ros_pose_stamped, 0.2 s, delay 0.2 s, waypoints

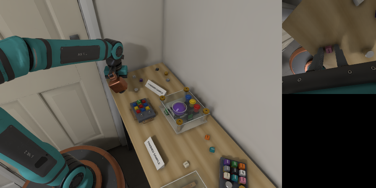R 475 176 13, -1 0 -100, 80 -61 0, 28. Camera 213 -483 632, 36 61 -70, 82 -57 -7
pose: {position: {x: 0.4750, y: 0.1757, z: 0.0132}, orientation: {x: -0.896, y: -0.444, z: 0.003, w: 0.001}}
gripper: {position: 0.0281}

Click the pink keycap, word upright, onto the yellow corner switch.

pose: {position: {x: 0.4750, y: 0.1757, z: 0.0172}, orientation: {x: -0.896, y: -0.444, z: 0.003, w: 0.001}}
gripper: {position: 0.0001}
